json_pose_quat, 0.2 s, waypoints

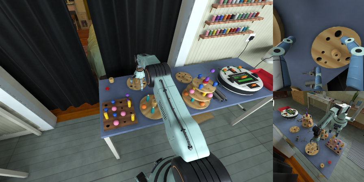R 637 -213 63, 0 0 -100, 96 -27 0, 130, tips 0 -73 147, 63 36 147, -63 36 147. Base. Camera 41 171 745, 58 -34 -74, -51 -86 0
{"arm": {"position": [0.637, -0.213, 0.063], "rotation": [0.000, -0.796, -0.605, 0.001], "gripper": 0.130, "thumb": [0.000, -0.073, 0.147], "index": [0.063, 0.036, 0.147], "middle": [-0.063, 0.036, 0.147]}, "base": [0.000, 0.000, 0.000]}

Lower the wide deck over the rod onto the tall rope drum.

{"arm": {"position": [0.639, -0.210, 0.051], "rotation": [-0.002, -0.795, -0.607, -0.001], "index": [0.063, 0.037, 0.147], "middle": [-0.064, 0.037, 0.147]}}
